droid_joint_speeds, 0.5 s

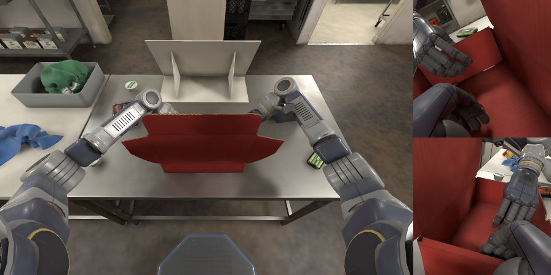R joints 31 55 -59 55 96 -101 -59, 454 -121 51, -50 12 -86, 4 99 12, 17, tips 15 34 123, 20 64 125, 4 67 125, -13 69 121, -28 68 109. L joints 32 56 -76 69 97 -76 -57, 463 48 20, -24 -11 -97, -4 99 -10, 28, tips 15 -26 124, 21 -69 125, 4 -68 125, -13 -69 122, -28 -72 109. Torso joints 514. Base. Head 0 55. Camera 104 0 605, 57 0 -82, 0 -100 0

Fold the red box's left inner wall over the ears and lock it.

[0.03, -0.04, 0.03, -0.01, 0.03, 0.01, -0.03, 0.99, 0.000, 0.012, -0.005, 0.000, -0.007, -0.004, 0.000, -0.003, 0.000, 0.002, -0.002, -0.001, 0.000, 0.000, 0.000, 0.00, 0.00, 0.00, 0.00, 0.00, 0.00, 0.00, 0.62, 0.000, 0.003, -0.002, 0.000, 0.000, 0.000, 0.000, 0.000, 0.000, 0.000, 0.000, 0.000, 0.000, 0.000, 0.000, 0.000, 0.000, 0.000, 0.000, 0.00, 0.00]
